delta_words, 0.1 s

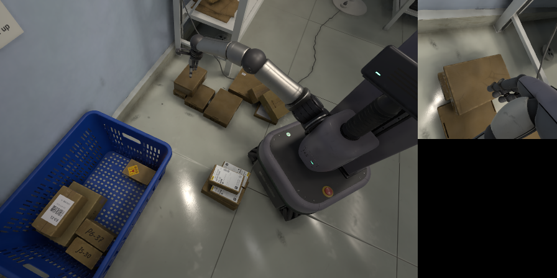R -10 858 822, -9 91 -41, 3 41 91, 81, tips 13 -11 103, 18 89 104, 3 91 105, -10 91 102. Base. Camera 1104, 9 89 45, 100 -10 0

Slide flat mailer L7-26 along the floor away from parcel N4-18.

R right 33 down 55 away 37 tipaway 5 cw 11 tipright 4t500501500i500499500m500500500r500500500 B500500500
